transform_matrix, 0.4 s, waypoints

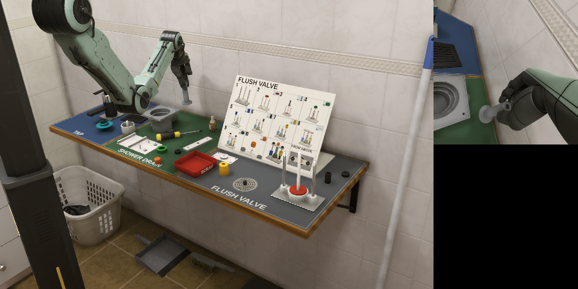R 619 420 188, 18 -10 -98, 49 87 1, 15, tips 20 39 148, 31 73 150, 8 72 149, -14 51 68. Base. Camera -185 -1135 802, 46 75 -47, 84 -55 -6
matrix: -0.850 0.494 0.184 0.619 0.485 0.870 -0.095 0.420 -0.207 0.008 -0.978 0.188; gripper: 0.015; thumb: 0.020 0.039 0.148; index: 0.031 0.073 0.150; middle: 0.008 0.072 0.149; ring: -0.014 0.051 0.068
base: 0.000 0.000 0.000

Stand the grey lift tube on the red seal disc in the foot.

matrix: -0.784 0.599 0.161 0.618 0.586 0.801 -0.126 0.279 -0.204 -0.004 -0.979 0.243; gripper: 0.000; thumb: 0.021 0.050 0.145; index: 0.030 0.067 0.148; middle: 0.008 0.066 0.148
